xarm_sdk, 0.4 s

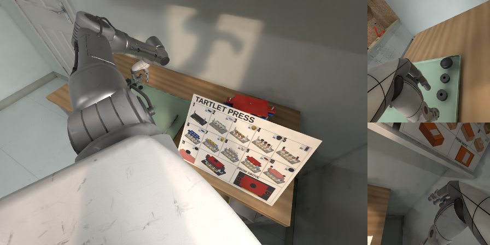R 572 -41 542, 0 0 -100, 100 0 0, 104, tips 9 -10 133, 25 112 135, 7 113 135, -11 113 131. L 283 840 70, 0 0 -100, 92 -38 0, 25, tips 14 -22 134, 17 -80 136, 7 -47 80, -11 -44 71. Base. Head 58 53. Camera 94 66 650, 32 51 -80, 84 -54 0
right.set_servo_cartesian([572.5, -41.2, 542.4, -179.9, 0.0, 90.0])
right.set_gripper_position(850)
right.move_thumb(8.8, -9.9, 133.1)
right.move_index(24.9, 112.3, 134.9)
right.move_middle(6.5, 112.7, 135.3)
right.move_ring(-11.4, 113.1, 131.3)
left.set_servo_cartesian([282.5, 840.1, 69.5, 180.0, 0.2, 67.6])
left.set_gripper_position(207)
left.move_thumb(13.8, -22.0, 134.5)
left.move_index(16.5, -79.9, 135.6)
left.move_middle(6.7, -46.9, 80.4)
left.move_ring(-11.0, -43.6, 71.3)
base.move(0.0, 0.0, 0.0)
head.move(57.6, 52.8)

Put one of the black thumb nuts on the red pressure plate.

right.set_servo_cartesian([572.9, -40.8, 542.1, -179.8, 0.0, 90.0])
right.move_ring(-11.4, 113.0, 131.4)
left.set_servo_cartesian([267.6, 860.6, 43.6, 180.3, -0.2, 79.7])
left.set_gripper_position(211)
left.move_thumb(13.8, -21.6, 134.7)
left.move_index(16.5, -80.0, 135.6)
left.move_middle(6.7, -46.9, 80.5)
left.move_ring(-11.0, -43.6, 70.6)
